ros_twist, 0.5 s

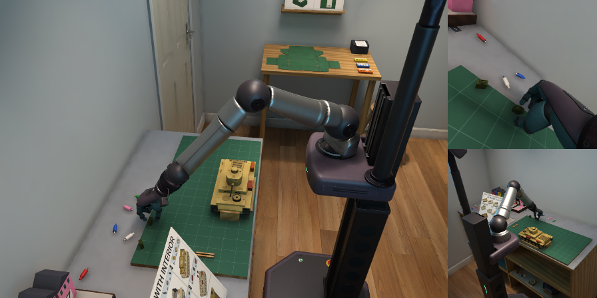R 689 228 42, 0 0 -100, 100 5 0, 14, tips 15 27 124, 15 67 126, 6 43 74, -10 40 66, -22 39 59. Base. Camera 291 1112 1010, 12 -81 -58, -99 -15 0

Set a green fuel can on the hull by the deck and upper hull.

twist: {linear: {x: 0.000, y: 0.000, z: -0.002}, angular: {x: 0.00, y: 0.00, z: 0.00}}
gripper: {position: 0.005}
thumb: {thumb_x: 0.000, thumb_y: 0.010, thumb_z: 0.000}
index: {index_x: 0.001, index_y: -0.013, index_z: 0.001}
middle: {middle_x: 0.000, middle_y: 0.000, middle_z: 0.000}
ring: {ring_x: 0.000, ring_y: 0.000, ring_z: 0.000}
little: {little_x: 0.000, little_y: 0.000, little_z: 0.000}
cmd_vel: {linear: {x: 0.000, y: 0.000}, angular: {z: 0.000}}
